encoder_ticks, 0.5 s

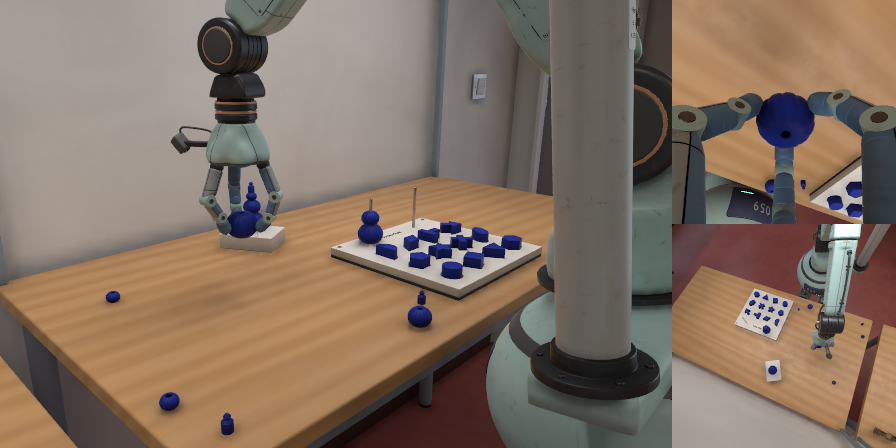R joints -17 23 106 -3 43 107, 443 143 129, 0 1 -100, 5 -100 -1, 43, tips 0 -28 146, 26 15 146, -27 16 146. Torso joints 276. Base. Camera -219 616 365, 67 -69 -29, -72 -70 0
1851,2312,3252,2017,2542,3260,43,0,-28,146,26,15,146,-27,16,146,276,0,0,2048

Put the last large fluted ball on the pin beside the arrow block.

2017,2260,3285,2044,2560,3076,29,0,-19,143,16,10,143,-16,9,143,276,0,0,2048
